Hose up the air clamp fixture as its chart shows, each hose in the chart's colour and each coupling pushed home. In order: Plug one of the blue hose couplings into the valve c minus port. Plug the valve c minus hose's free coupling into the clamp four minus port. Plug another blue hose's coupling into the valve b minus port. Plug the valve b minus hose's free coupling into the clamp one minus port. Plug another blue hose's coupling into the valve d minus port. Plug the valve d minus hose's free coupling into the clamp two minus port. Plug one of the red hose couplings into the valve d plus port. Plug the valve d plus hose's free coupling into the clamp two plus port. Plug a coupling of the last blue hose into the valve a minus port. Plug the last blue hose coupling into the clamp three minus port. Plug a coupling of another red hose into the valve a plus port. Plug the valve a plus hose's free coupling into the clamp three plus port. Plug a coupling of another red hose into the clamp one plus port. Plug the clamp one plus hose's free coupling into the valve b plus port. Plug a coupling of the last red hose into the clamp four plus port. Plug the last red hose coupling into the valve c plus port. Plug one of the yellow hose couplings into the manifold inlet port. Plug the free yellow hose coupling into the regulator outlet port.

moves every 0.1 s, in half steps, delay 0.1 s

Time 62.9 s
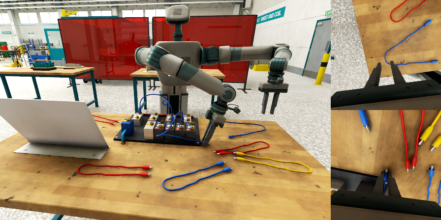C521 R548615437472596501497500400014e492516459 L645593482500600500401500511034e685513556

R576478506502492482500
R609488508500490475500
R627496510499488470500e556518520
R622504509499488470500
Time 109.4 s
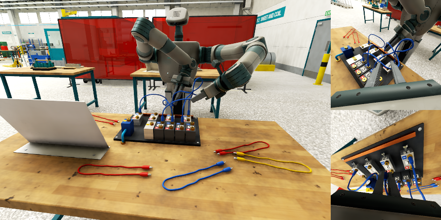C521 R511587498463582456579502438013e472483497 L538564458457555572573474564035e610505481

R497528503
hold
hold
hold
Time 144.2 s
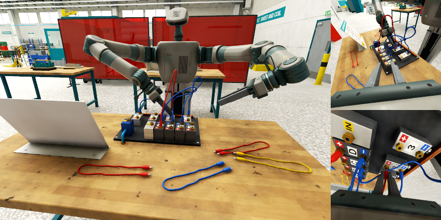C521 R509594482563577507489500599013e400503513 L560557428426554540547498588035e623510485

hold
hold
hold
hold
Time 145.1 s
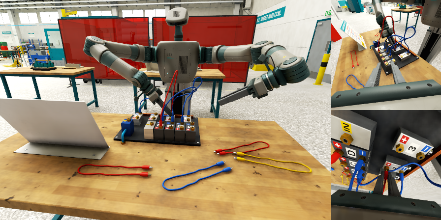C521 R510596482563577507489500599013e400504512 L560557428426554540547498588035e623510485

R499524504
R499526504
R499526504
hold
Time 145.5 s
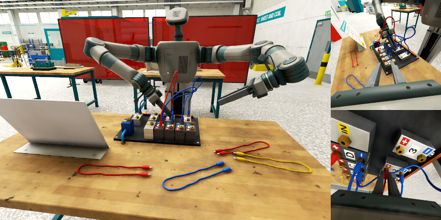C521 R509598482564577507489500599013e400506512 L560557428426554540547498588035e622510485

hold
R499508504
R499498504500500503510
R499498504500500503509
R500496503500500503500
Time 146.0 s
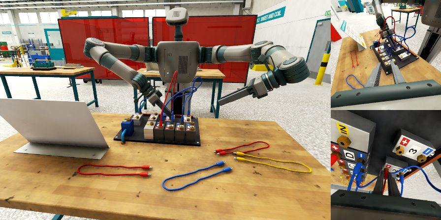C521 R509598482564577507489500599019e400506512 L560558428426554540547498588035e622510485

hold
R497494503
R487484501
R475468500
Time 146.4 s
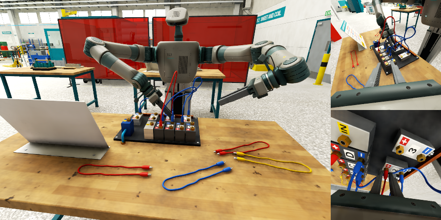C521 R509597482563577507489500599023e400505512 L560557428426554540547498588035e623510485

R458444497
R443426494
R434412495
R429404494500500500508
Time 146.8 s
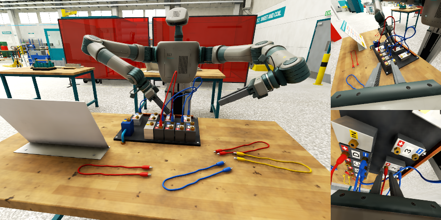C521 R503590481563577507489500599023e395501517 L560557428426554540547498588035e623510485

R428396492
R429390488
R431380484
R431372481
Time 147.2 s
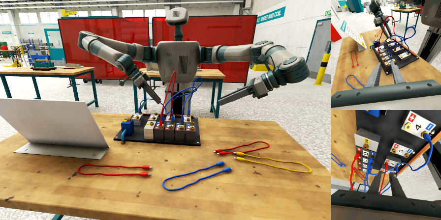C521 R491572479563577506490500599031e385496528 L560557428426554540547498588035e623510485

R431364478
R432362480
R437366481
R444372483
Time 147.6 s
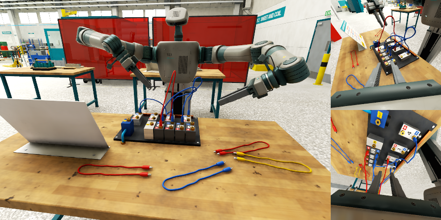C521 R479550475563577506490500599031e381489536 L559557428426554540547498588035e623510485

R456394487e508462511
R470420490
R484454496
R494478500
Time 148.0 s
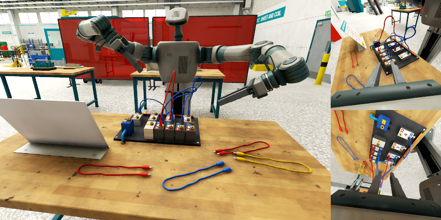C521 R470531473563577507489500599031e381482540 L559557428426554540547498588035e623510485

hold
hold
hold
hold
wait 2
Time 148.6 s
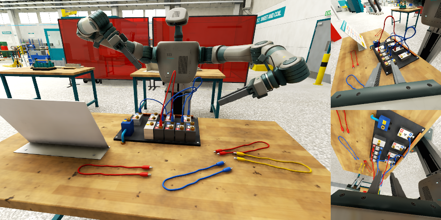C521 R469528472563577507489500599031e381481540 L559557428426554540547498588035e623510485

hold
B502502500
B510506500
R503500500 B521512500
R506502494 B531519501
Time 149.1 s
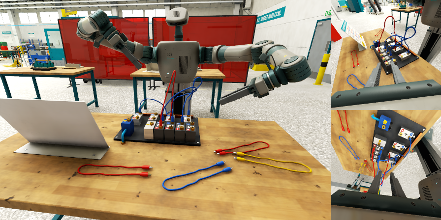C521 R470528471563577506489500599031e382481538 L560556426426555540547498588035e623510483

B538524501
B543527501
B546528502
B545528502
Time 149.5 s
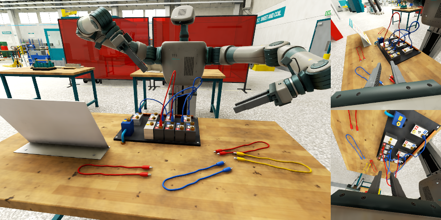C521 R480529450563577507489500599031e390481521 L570558406426554540546498589035e631511466

B541525501
B535521501
B527516501
B517511500
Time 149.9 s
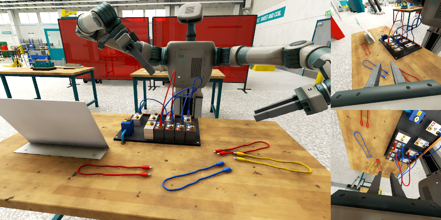C521 R489529432563577508488500599031e399481501 L579558388426554540546498589035e641510448

hold
hold
L496494510499500499500
hold
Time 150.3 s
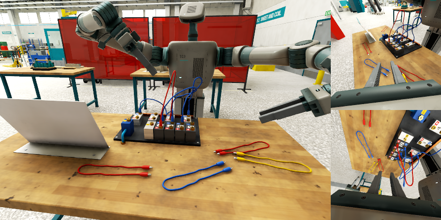C521 R490528430563577507488500599031e401481497 L581557386426554540546498589035e644510444

hold
hold
hold
hold
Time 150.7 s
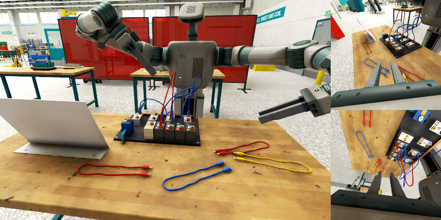C521 R490529429563577508489500599031e401481497 L580558386426555540546498589035e643510443

hold
hold
hold
hold
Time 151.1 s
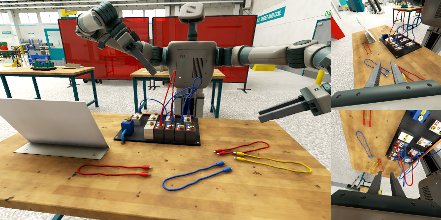C521 R490528430563577507489500599031e401481497 L580557386426555540546498589035e643510444

R503500500499498499504
R511504497493490499500
R526512492483478497500
R544524482472462494500
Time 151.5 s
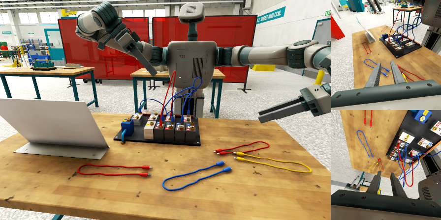C521 R491529429563577508485502599035e401482496 L580557386426555540546498589035e643510444

R560534472463450491500
R571542467458440488500
R577544464453436487500
R579546464451434487500
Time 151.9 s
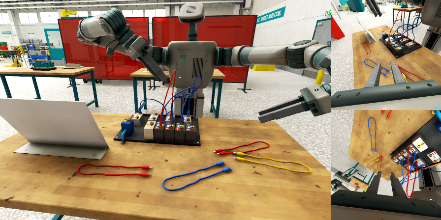C521 R501535424564576511457524587035e406487488 L580557386426555540546498589035e643510444

R579544464449434485500
R578544465448434484500
R578544465449434483500
R578544465449436483500
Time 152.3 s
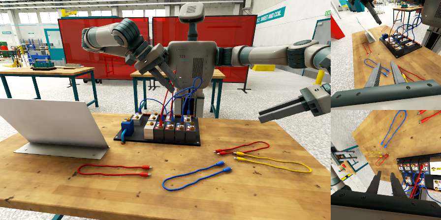C521 R515543417566574514431550553035e415496475 L580557386426555540546498589035e643510444

R581546465448436481500
R579546467448436481500e573556445
R577550470446436480500
R570554474446438480500
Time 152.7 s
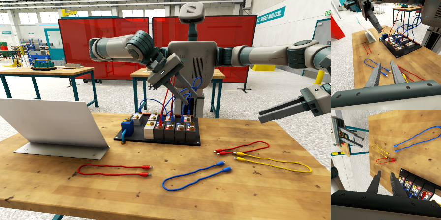C521 R528551411567572518426567506035e426506465 L580558386426555540546498589035e643510444

R561562476448438478500
R555568479446438477500
R550574482446438477500
R548578483446440477500
